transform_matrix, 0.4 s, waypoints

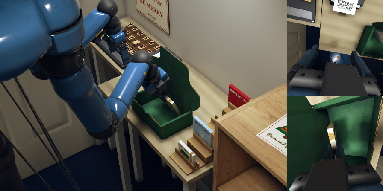R 553 -23 95, 37 -5 -93, -92 12 -37, 11. L 537 228 172, 11 -1 -99, -12 -99 0, 94. Base. Camera -327 -1095 1284, 45 62 -65, 77 -64 -7
right matrix: -0.125 -0.920 0.372 0.553 -0.992 0.116 -0.045 -0.023 -0.002 -0.375 -0.927 0.095; gripper: 0.011
left matrix: 0.987 -0.122 0.105 0.537 -0.121 -0.993 -0.013 0.228 0.106 0.000 -0.994 0.172; gripper: 0.094
base: 0.000 0.000 0.000

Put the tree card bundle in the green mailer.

right matrix: -0.125 -0.920 0.372 0.558 -0.992 0.116 -0.045 -0.023 -0.001 -0.374 -0.927 0.078; gripper: 0.047
left matrix: 0.987 -0.122 0.105 0.536 -0.121 -0.993 -0.013 0.228 0.106 0.000 -0.994 0.172
